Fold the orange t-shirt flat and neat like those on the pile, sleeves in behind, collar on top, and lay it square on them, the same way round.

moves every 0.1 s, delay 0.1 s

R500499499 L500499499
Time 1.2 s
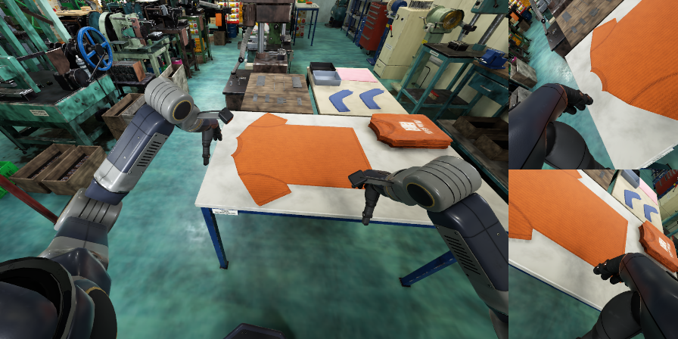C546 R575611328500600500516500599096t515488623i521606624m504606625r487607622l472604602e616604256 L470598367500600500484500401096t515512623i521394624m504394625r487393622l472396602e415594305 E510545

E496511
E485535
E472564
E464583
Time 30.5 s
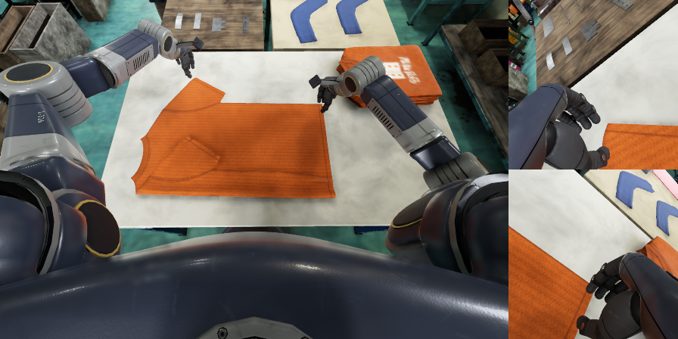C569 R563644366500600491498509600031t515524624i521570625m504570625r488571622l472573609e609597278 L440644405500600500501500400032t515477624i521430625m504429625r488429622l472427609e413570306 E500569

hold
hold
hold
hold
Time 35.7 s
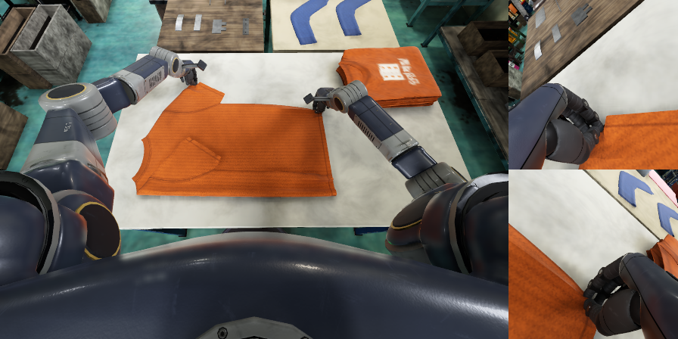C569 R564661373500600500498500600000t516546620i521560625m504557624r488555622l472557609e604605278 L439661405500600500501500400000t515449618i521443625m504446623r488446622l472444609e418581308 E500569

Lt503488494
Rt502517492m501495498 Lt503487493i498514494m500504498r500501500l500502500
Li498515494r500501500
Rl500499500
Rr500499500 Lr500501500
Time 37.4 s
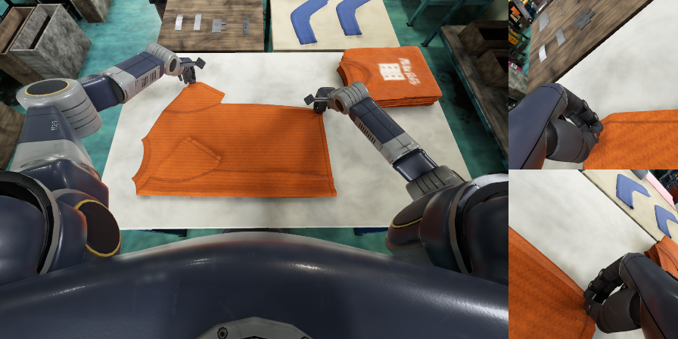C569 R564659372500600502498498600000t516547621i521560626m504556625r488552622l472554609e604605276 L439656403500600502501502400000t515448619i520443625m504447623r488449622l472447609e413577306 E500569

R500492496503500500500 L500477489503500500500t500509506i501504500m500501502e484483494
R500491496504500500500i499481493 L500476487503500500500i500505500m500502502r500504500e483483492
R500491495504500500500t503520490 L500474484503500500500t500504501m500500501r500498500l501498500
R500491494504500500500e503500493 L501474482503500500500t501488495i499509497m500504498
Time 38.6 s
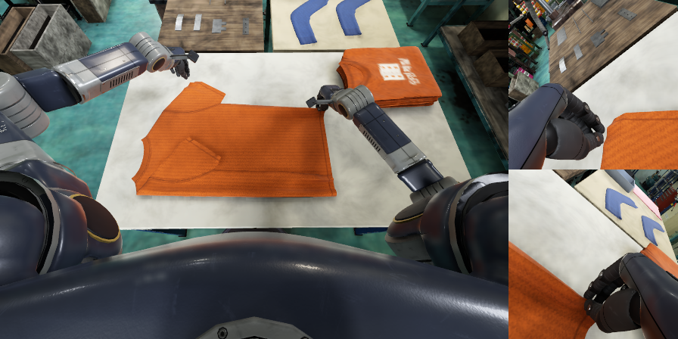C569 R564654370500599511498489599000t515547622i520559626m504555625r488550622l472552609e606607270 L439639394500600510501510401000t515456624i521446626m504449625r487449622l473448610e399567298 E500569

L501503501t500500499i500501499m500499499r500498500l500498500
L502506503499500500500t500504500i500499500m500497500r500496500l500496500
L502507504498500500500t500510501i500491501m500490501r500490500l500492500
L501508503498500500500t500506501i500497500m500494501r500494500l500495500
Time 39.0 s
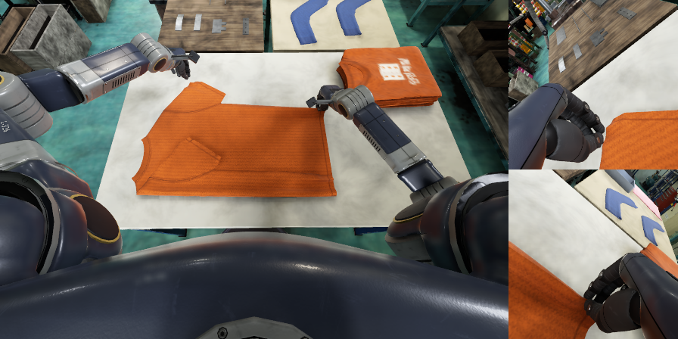C569 R564654370500599511498489599000t515547622i520559626m504555625r488550622l472552609e606607270 L439640395500600509501509400000t515457623i521446626m504448625r487448622l473446609e400568299 E500569

L501508503t500510501i500492500m500491500r500492499l500494500
L502507503499500500500t500503500i500499499m500498499r500498500l500496500
L501507503498500500500t500508500i500492500m500492500r500492500l500491500
L501508502t501502500i500498500m500498500r500497500l500496500
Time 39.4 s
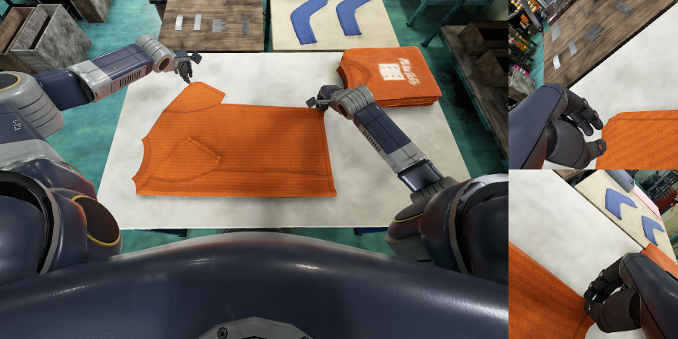C569 R564654370500599511498489599000t515547622i520559626m504555625r488550622l472552609e606607270 L440644397500600507501507400013t514467625i521439626m504439625r487439621l473439609e403570302 E500569

L501508502499500500500t500508500i500492500m500492500r500492500l500492500
L501508502499500500500t500503500i500498500m500498500r500498500l500497500
L501507502499500500500t500508500i500492500m500492500r500492500l500492500
L501507502498500500500t500503500i499498500m500498500r500498500l500497500
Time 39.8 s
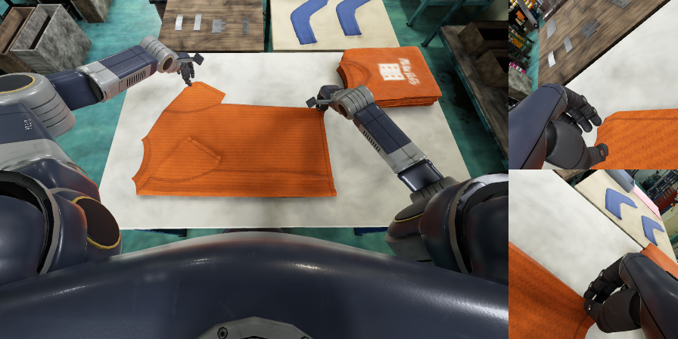C569 R564654370500599511498489599000t515547622i520559626m504555625r488550622l472552609e606607270 L440648398500600504501504400026t515473625i522433626m504433625r487432622l473431610e406572303 E500569

L500508501t500507500i499493500m500493500r500493500l500493500
L501508501499500500500t500503500i500498500m500498500r500498500l500498500
L500508501t500506500i500495500m500494500r500495500l500495500
L500508501t500503500i500498500m500498500r500498500l500498500e508503505
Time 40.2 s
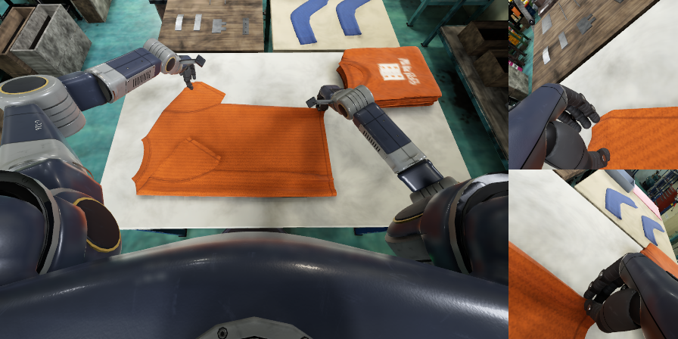C569 R564654370500599511498489599000t515547622i520559626m504555625r488550622l472552609e606607270 L441651399500600502501502400035t515478625i521428626m504428625r487427622l472425610e409574305 E500569

L501508501499500500500t500504500i500496500m500496500r500496500l500496500
L501508501
L500508500t501503500i500496500m500496500r500496500l500496500
L500507500t501503500
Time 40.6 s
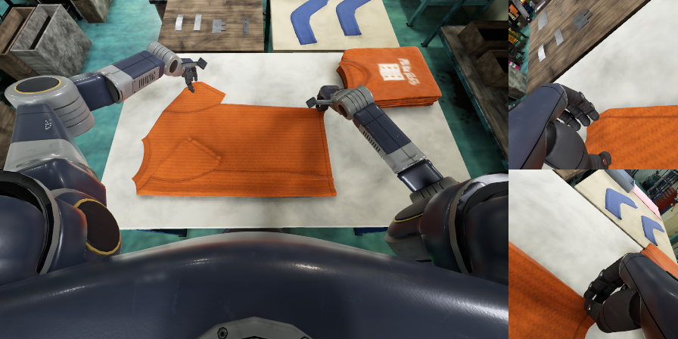C569 R564654370500599511498489599000t515547622i520559626m504555625r488550622l472552609e606607270 L441656400500600500501500400045t514483625i521423626m504423625r487423622l472421610e412576306 E500569

L500507499
L500507498t500501500
L500506499
L500505499500500500500
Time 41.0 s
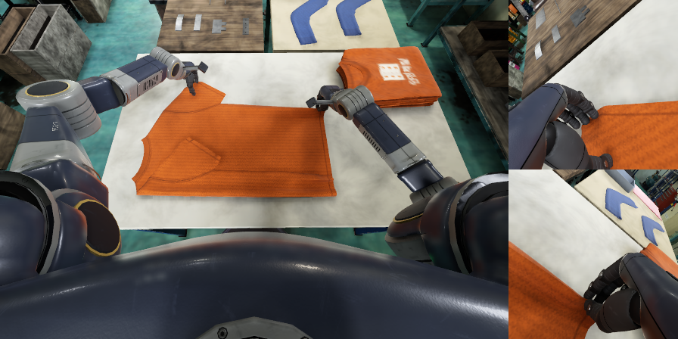C569 R564654370500599511498489599000t515547622i520559626m504555625r488550622l472552609e606607270 L441660400500600500501500400050t515486625i521421626m504421625r487420622l472418610e413578306 E500569

hold
hold
hold
L500501498t500499500r500503500l500502499
L500500496t500493499i500504499m500502499r500506500l500506499
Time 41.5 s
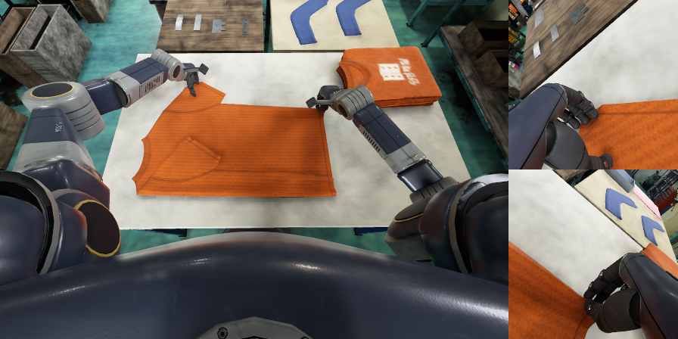C569 R564654370500599511498489599000t515547622i520559626m504555625r488550622l472552609e606607270 L441661401500600500501500400050t515486625i521421626m504421625r487420622l472418610e414579306 E500569

L500500495t501483498i500509499m501504499
L500500496t502474495i500514498m501507499r500504500l500504500
L500500496t502473492i500515497m500509498r500504500l500503500
L500500496t502480494i500513498m500510499r500506500l500506500
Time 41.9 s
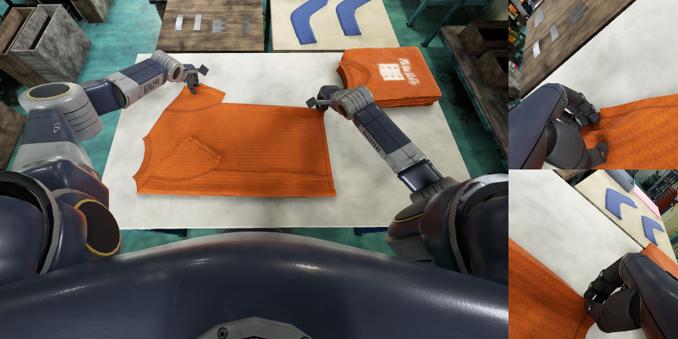C569 R564654370500599511498489599000t515547622i520559626m504555625r488550622l472552609e606607270 L441661399500600500501500400023t516466622i521432624m504426624r487426622l472424609e413579306 E500569

L500499496t500493498i500507499r500507500l500507500
L500499496t499503503i500502501r500507500l500507500
L500499497t499507504i500500501m500503501r500506500l500506500
L500499496t499508504i500499501r500505500l500505500
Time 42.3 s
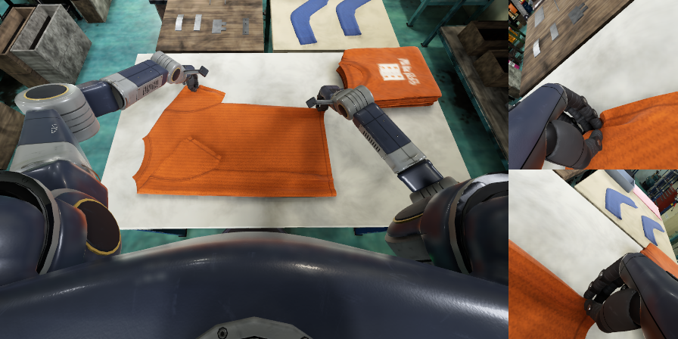C569 R564654370500599511498489599000t515547622i520559626m504555625r488550622l472552609e606607270 L441661398500600500501500400005t517456619i521440623m504434623r487434622l472432609e412579305 E500569

L500499496t499507503r500504500l500505500
L500500496t499505502r500503500
L500500496t499504501i500499500r500501500l500501500
L500499496t499506502i500498501m500501501r500498500l500497500
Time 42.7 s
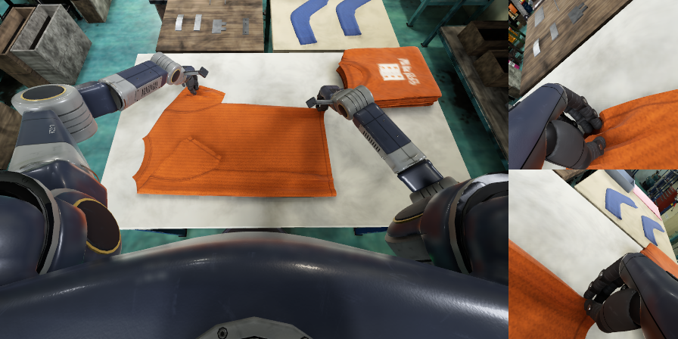C569 R564654370500599511498489599000t515547622i520559626m504555625r488550622l472552609e606607270 L441661397500600500501500400011t516463623i521439624m504436624r487439622l472437609e411579305 E500569

L500499496t500501501m500499501r500501500l501500500
L500500497t501494499i500502500m500501500r500501500
L500500497t502483495i500508498m500504499r500503500l500503500
L500500496t502478491i499512496m500506498
